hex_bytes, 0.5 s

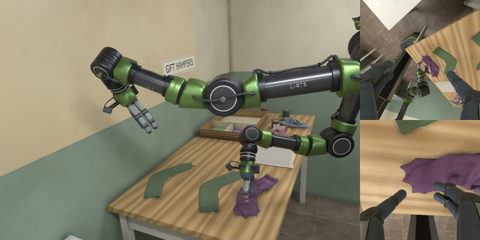R 218 642 1002, 0 100 0, 35 0 94, 50, tips 0 -34 146, 12 33 146, -12 33 146. L -135 283 889, 47 88 -2, -36 21 91, 100, tips 0 59 145, 12 -58 147, -12 -58 147. Base. Camera 1500, -2 29 96, 100 8 0

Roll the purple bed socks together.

80C78E8277FE7F87989AD8008008008008008008008008008057FE800800800800348800800800800800800800800800800800800
